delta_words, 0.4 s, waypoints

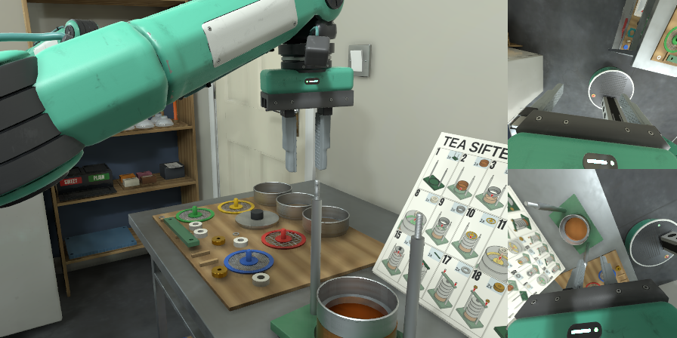R 67 141 556, 1 100 1, -98 1 -19, 30. L -475 144 1245, 0 100 0, 51 0 -86, 110. Base. Camera 419, -1 26 97, 100 2 0

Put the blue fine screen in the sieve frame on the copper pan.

R left 35 down 19 away 90 tipnear 1 ccw 4 L right 0 tipaway 0 B500500500
